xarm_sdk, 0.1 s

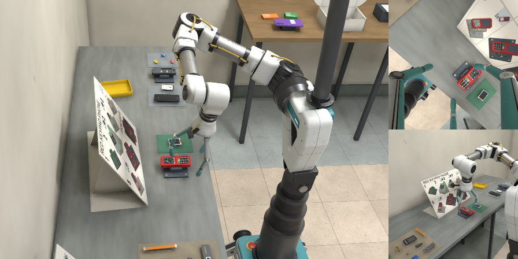R 403 -32 121, 19 -7 -98, 24 -96 12, 119, tips 0 -66 199, 57 33 199, -57 33 199. Camera 666 1150 1266, -17 -75 -64, -98 16 7
arm.set_servo_cartesian([403.4, -31.6, 120.8, 173.1, -9.6, 14.8])
arm.set_gripper_position(579)
arm.move_thumb(0.0, -66.3, 199.5)
arm.move_index(56.9, 33.0, 199.3)
arm.move_middle(-57.0, 33.0, 199.3)

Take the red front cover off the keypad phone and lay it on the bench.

arm.set_servo_cartesian([415.4, -83.5, 102.7, 177.3, -3.3, 22.9])
arm.set_gripper_position(582)
arm.move_thumb(0.0, -66.0, 199.2)
arm.move_index(57.3, 33.1, 199.2)
arm.move_middle(-57.3, 33.2, 199.2)
